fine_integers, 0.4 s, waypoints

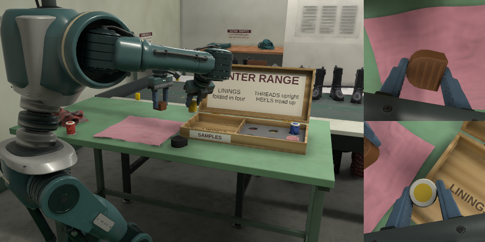R 579 1 134, 18 55 -81, 96 -29 1, 34. L 513 129 116, 0 0 -100, -99 -11 0, 47. Base. Camera -354 -943 493, 64 70 -31, 73 -68 0
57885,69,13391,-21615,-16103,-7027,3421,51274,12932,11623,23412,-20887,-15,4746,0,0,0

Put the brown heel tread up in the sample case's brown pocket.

57876,148,13441,-21623,-16117,-7023,2039,51266,13010,11653,23409,-20878,18,3330,-4771,-3754,-911
